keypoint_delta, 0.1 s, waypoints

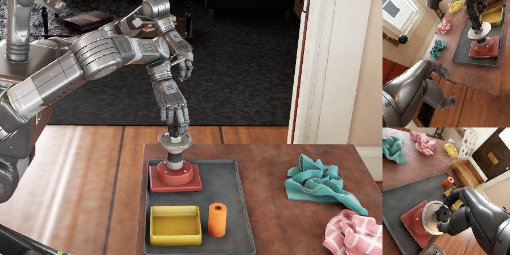R -28 754 1463, 1 100 1, 49 0 -87, 48, tips 15 15 124, 23 79 126, 6 78 125, -10 40 66, -21 39 59. L -37 706 1744, -1 100 0, -74 0 68, 56, tips 15 -11 124, 24 -82 126, 7 -82 125, -10 -40 66, -21 -39 59. Base. Camera 945, 1 46 89, 100 -2 0

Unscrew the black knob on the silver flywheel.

R500501501528500499468501501t500507500i500493500m500493500r500500500l500500500 L500500499503499498496499504t500500500i500500500m500500500r500500500l500500500 B500500500
